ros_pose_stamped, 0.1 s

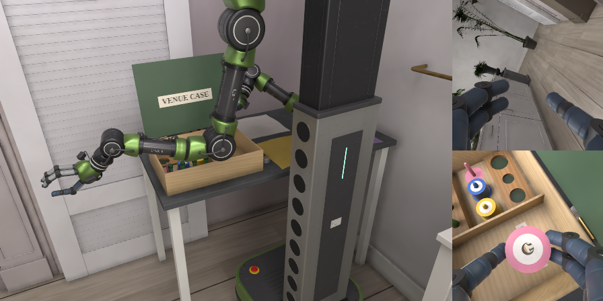R 356 161 148, 23 49 -84, 90 -43 0, 41, tips 0 -29 145, 12 28 147, -12 29 146. L 192 843 145, 2 98 -21, 31 -21 -93, 44, tips 0 31 146, 12 -30 147, -12 -30 146. Base. Camera -848 729 715, 80 -38 -46, -45 -89 -4
right_pose: {position: {x: 0.3559, y: 0.1614, z: 0.1477}, orientation: {x: -0.812, y: -0.512, z: -0.237, w: 0.150}}
right_gripper: {position: 0.0406}
right_thumb: {thumb_x: 0.0000, thumb_y: -0.0292, thumb_z: 0.1447}
right_index: {index_x: 0.0115, index_y: 0.0283, index_z: 0.1466}
right_middle: {middle_x: -0.0115, middle_y: 0.0287, middle_z: 0.1464}
left_pose: {position: {x: 0.1925, y: 0.8429, z: 0.1453}, orientation: {x: -0.771, y: -0.113, z: -0.106, w: 0.617}}
left_gripper: {position: 0.0437}
left_thumb: {thumb_x: 0.0000, thumb_y: 0.0310, thumb_z: 0.1455}
left_index: {index_x: 0.0115, index_y: -0.0298, index_z: 0.1465}
left_middle: {middle_x: -0.0115, middle_y: -0.0298, middle_z: 0.1465}
base: {forward: 0.0000, left: 0.0000, turn_left: 0.000}

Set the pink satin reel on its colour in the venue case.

right_pose: {position: {x: 0.3410, y: 0.2223, z: 0.1446}, orientation: {x: -0.781, y: -0.559, z: -0.228, w: 0.164}}
right_gripper: {position: 0.0258}
right_thumb: {thumb_x: 0.0000, thumb_y: -0.0143, thumb_z: 0.1409}
right_index: {index_x: 0.0115, index_y: 0.0157, index_z: 0.1437}
right_middle: {middle_x: -0.0115, middle_y: 0.0166, middle_z: 0.1435}
left_pose: {position: {x: 0.1926, y: 0.8429, z: 0.1452}, orientation: {x: -0.771, y: -0.112, z: -0.106, w: 0.618}}
left_gripper: {position: 0.0443}
left_thumb: {thumb_x: 0.0000, thumb_y: 0.0309, thumb_z: 0.1455}
left_index: {index_x: 0.0115, index_y: -0.0307, index_z: 0.1469}
left_middle: {middle_x: -0.0115, middle_y: -0.0307, middle_z: 0.1469}
base: {forward: 0.0000, left: 0.0001, turn_left: 0.000}
